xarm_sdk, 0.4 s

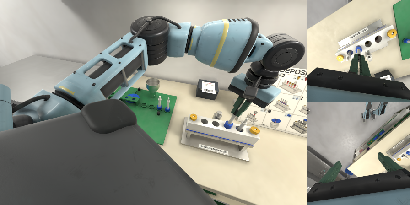R 349 -314 1305, 0 0 -100, 0 100 0, 110. L 536 90 1089, 1 0 -100, 15 99 0, 7. Base. Head 48 43. Camera 115 62 1409, 49 55 -68, 75 -67 0
right.set_servo_cartesian([348.8, -313.9, 1304.5, 179.8, 0.0, 180.0])
right.set_gripper_position(850)
left.set_servo_cartesian([535.7, 89.9, 1088.8, 179.8, 0.4, 171.3])
left.set_gripper_position(51)
base.move(0.0, 0.0, 0.0)
head.move(48.3, 42.7)

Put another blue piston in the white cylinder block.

left.set_servo_cartesian([535.7, 89.9, 1062.1, 179.8, 0.4, 171.3])
left.set_gripper_position(0)
base.move(-0.1, 0.0, 0.0)
head.move(48.2, 42.7)
